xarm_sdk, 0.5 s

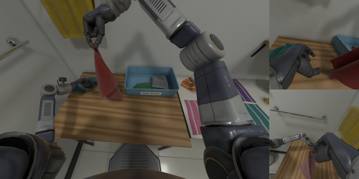R 469 164 442, -42 24 -88, 28 95 12, 0, tips 15 38 123, 16 56 125, 7 45 63, -10 43 56, -22 42 51. L 528 310 107, 10 -76 -64, -99 -13 0, 27, tips 15 -18 124, 15 -76 125, 6 -43 74, -10 -40 66, -21 -39 60. Base. Head 0 52. Camera 109 2 615, 61 0 -79, 0 -100 0
right.set_servo_cartesian([468.8, 164.4, 442.0, 172.1, -27.9, 167.2])
right.set_gripper_position(0)
right.move_thumb(14.5, 38.4, 123.2)
right.move_index(16.2, 55.7, 124.7)
right.move_middle(6.7, 44.7, 63.0)
right.move_ring(-10.1, 43.4, 55.7)
right.move_little(-22.0, 41.8, 50.6)
left.set_servo_cartesian([528.2, 309.6, 106.8, -179.8, -50.0, -82.8])
left.set_gripper_position(238)
left.move_thumb(15.0, -17.8, 124.2)
left.move_index(15.3, -76.1, 125.4)
left.move_middle(6.3, -43.2, 74.1)
left.move_ring(-10.3, -40.3, 65.8)
left.move_little(-21.3, -38.9, 60.0)
base.move(0.0, 0.0, 0.0)
head.move(0.0, 52.0)

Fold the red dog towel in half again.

right.set_servo_cartesian([468.5, 164.3, 442.3, 172.1, -27.9, 167.2])
right.set_gripper_position(1)
right.move_thumb(16.0, 48.1, 120.2)
right.move_index(18.0, 45.8, 121.1)
right.move_ring(-10.3, 43.7, 55.6)
right.move_little(-21.6, 41.8, 50.6)
left.set_servo_cartesian([537.4, 300.7, 104.7, -179.9, -50.8, -87.5])
left.set_gripper_position(240)
left.move_thumb(15.6, -17.8, 124.2)
left.move_index(15.3, -76.3, 125.4)
left.move_middle(6.3, -43.2, 74.2)
left.move_ring(-10.3, -40.4, 65.3)
left.move_little(-21.0, -39.5, 59.5)
base.move(-0.1, 0.0, 0.0)
